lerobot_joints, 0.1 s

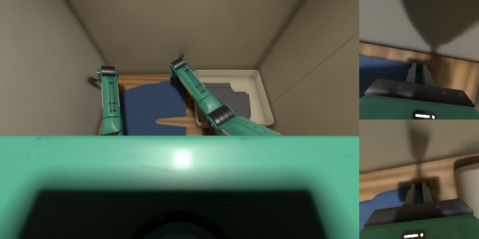R joints 39 -10 -30 49 0 -70 31, 732 4 17, 36 0 -93, 0 -100 0, 17. L joints 23 5 11 74 -20 -94 76, 609 432 17, 0 34 -94, 100 0 0, 17. Torso joints 781. Base. Head 0 66. Camera 114 1 748, 41 0 -91, 0 -100 0
{"right_j1.pos": 39.0, "right_j2.pos": -10.0, "right_j3.pos": -29.7, "right_j4.pos": 49.1, "right_j5.pos": 0.4, "right_j6.pos": -69.7, "right_j7.pos": 30.8, "right_grip.pos": 16, "left_j1.pos": 23.2, "left_j2.pos": 4.6, "left_j3.pos": 10.9, "left_j4.pos": 74.5, "left_j5.pos": -19.6, "left_j6.pos": -93.7, "left_j7.pos": 76.2, "left_grip.pos": 15, "t1.pos": 780.9, "forward.pos": 0.0, "left.pos": 0.0, "turn_left.pos": 0.0, "pan.pos": 0.0, "tilt.pos": 66.0}

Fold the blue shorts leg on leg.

{"right_j1.pos": 39.2, "right_j2.pos": -10.4, "right_j3.pos": -29.7, "right_j4.pos": 48.0, "right_j5.pos": 0.3, "right_j6.pos": -69.1, "right_j7.pos": 31.0, "right_grip.pos": 9, "left_j1.pos": 22.8, "left_j2.pos": 4.6, "left_j3.pos": 11.0, "left_j4.pos": 74.6, "left_j5.pos": -19.5, "left_j6.pos": -93.5, "left_j7.pos": 76.2, "left_grip.pos": 11, "t1.pos": 780.5, "forward.pos": -0.1, "left.pos": 0.1, "turn_left.pos": 0.0, "pan.pos": -0.1, "tilt.pos": 65.9}
